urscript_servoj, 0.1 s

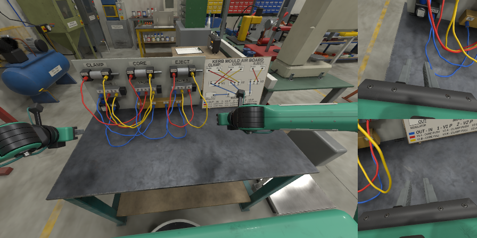R joints 102 62 -111 136 -139 70 -94, 547 -255 942, 70 0 -71, 0 -100 1, 26. L joints 114 86 -122 135 -133 56 -118, 525 386 947, 71 -1 -70, -1 -100 0, 26. Torso joints 569. Base. Head -6 44. Camera 135 -8 1364, 71 -7 -70, -10 -100 0
servoj([1.7803, 1.0829, -1.9370, 2.3651, -2.4325, 1.2245, -1.6476]) # right
rq_move(196) # right
servoj([1.9970, 1.5036, -2.1247, 2.3494, -2.3286, 0.9807, -2.0544]) # left
rq_move(196) # left
set_torso([0.569])
set_base([0.000, 0.000, 0.0000])
set_head([-0.0989, 0.7683])

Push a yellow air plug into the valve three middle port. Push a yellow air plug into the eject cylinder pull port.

halt
